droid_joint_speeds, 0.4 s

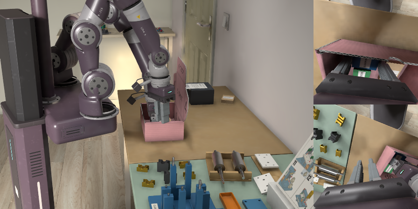R joints 21 -10 24 139 0 24 -28, 260 -268 127, 6 -2 -100, -11 99 -3, 20. L joints -52 33 23 97 -3 26 30, 313 -125 19, 4 -1 -100, 42 91 1, 72. Torso joints 606. Base. Camera -408 -1359 646, 48 81 -34, 86 -51 1

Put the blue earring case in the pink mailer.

[0.00, 0.00, 0.00, 0.00, 0.00, 0.00, 0.00, 0.79, 0.00, 0.01, 0.00, -0.01, -0.01, 0.01, 0.03, 0.12, 0.000, 0.000, 0.000, 0.000]
